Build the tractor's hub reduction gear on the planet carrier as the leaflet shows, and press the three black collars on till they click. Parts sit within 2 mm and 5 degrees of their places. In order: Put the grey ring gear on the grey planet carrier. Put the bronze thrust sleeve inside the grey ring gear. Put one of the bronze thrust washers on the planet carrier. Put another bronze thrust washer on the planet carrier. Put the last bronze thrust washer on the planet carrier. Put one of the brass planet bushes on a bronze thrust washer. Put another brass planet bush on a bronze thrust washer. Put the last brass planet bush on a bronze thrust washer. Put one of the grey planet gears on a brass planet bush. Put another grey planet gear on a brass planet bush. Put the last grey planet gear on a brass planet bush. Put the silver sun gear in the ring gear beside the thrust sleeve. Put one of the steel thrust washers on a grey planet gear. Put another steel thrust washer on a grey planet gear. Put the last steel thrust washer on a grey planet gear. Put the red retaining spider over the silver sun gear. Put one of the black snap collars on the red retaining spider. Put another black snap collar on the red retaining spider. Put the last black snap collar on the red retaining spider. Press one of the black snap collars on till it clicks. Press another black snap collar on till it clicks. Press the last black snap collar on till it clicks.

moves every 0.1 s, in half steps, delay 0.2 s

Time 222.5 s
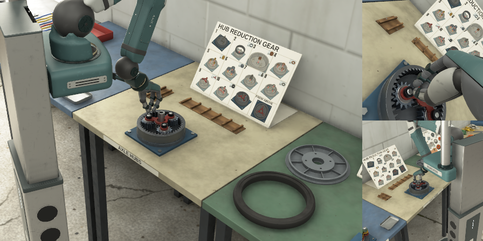C532 R484736658500600500569500572001t516542623i523555625m506559624e490601659

R559522442500530500500
R543538455498522500500
R526540475498512500500
R510530489
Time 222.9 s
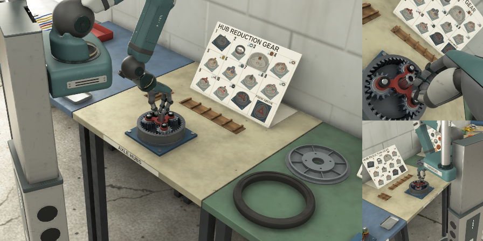C532 R493733649500600500580500560007t515536624i524558625m506558625e499599647

R503518496
R502510498
R502506500
R500510500
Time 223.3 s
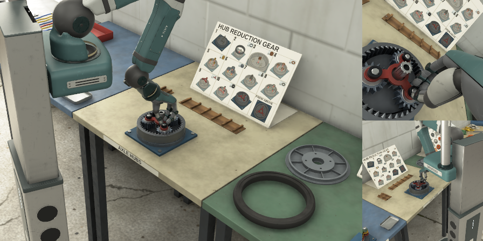C532 R497740645500600499584501554007t515536624i524558626m506558625e503606644

R498514500
R498520500500500500500
R498524500t500499501m501501502
R496528499i500499499m501503502
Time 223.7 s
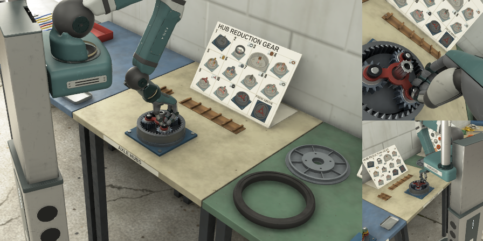C532 R497741645500600500584500554007t515536624i524558626m506557624e504607644

R496534499t500505499i499496499m500500501
Ri499497499
R498534500t500505499i499497499
Rt501506499i499497499m500498501
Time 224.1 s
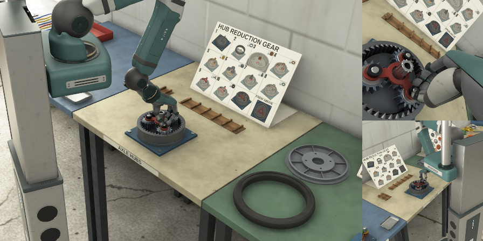C532 R497742645501600500584499554006t516537624i524558625m506558623e504608644

Rt501507498i499496499
R498530500
R500512500t500501500i500501500m500502502
R498490498t500490501i501511500m500510502
R502470488495504507500t500482501i501517500m500516502
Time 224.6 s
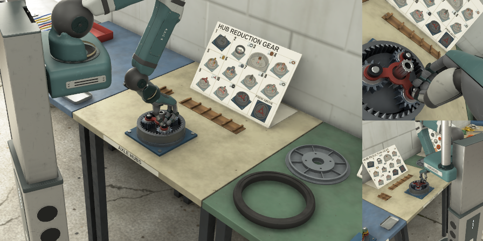C532 R497742645501600500584499554004t515538623i523557625m506558623e504608644

R504452474492510513500m500514501
R508446461489514521500
R508450455486516524500
R510468459489516521500t500498500
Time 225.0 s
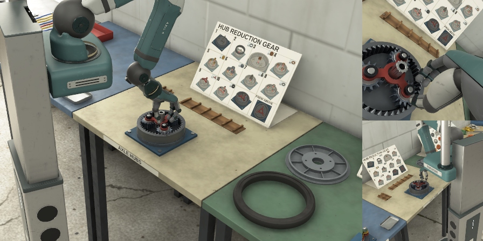C532 R498736642496600497586505551032t515524624i524571625m506571625e503599641

R506484469492512515500
R504496482495506509500
hold
hold
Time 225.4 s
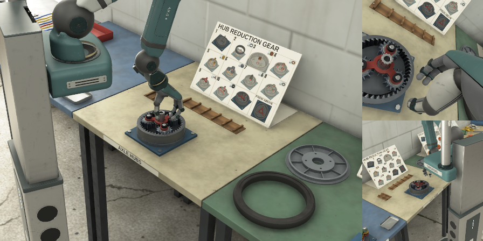C532 R498729634481598491589521541039t515520624i524574625m506574625e500585631

hold
hold
hold
hold
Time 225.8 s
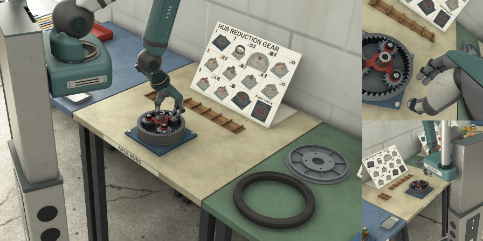C532 R499729634479597490589523540039t515520624i524574625m506574625e500584630

hold
hold
hold
hold
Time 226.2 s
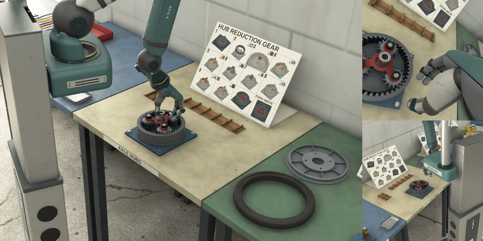C532 R499729634479597490589523540039t515520624i524574625m506574625e500585630

hold
hold
hold
hold
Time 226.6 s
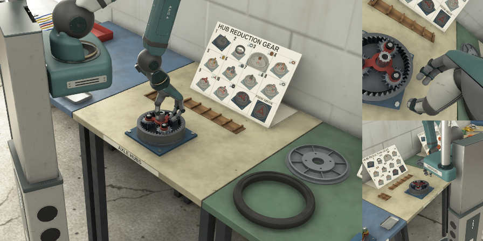C532 R499729634479597490589523540039t515520624i524574625m506574625e500585630

done
